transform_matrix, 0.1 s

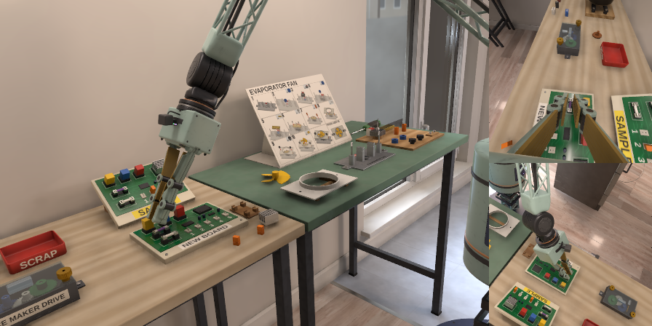R 770 -536 76, 53 -2 -85, -3 -100 0, 14. Base. Camera 1129 230 446, -60 -74 -31, -75 65 -8
matrix: 0.847 -0.032 0.530 0.770 -0.028 -0.999 -0.016 -0.536 0.531 -0.002 -0.848 0.076; gripper: 0.014
base: 0.000 0.000 0.000

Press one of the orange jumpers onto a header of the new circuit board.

matrix: 0.843 -0.171 0.510 0.759 -0.152 -0.985 -0.080 -0.519 0.516 -0.010 -0.857 0.101; gripper: 0.026
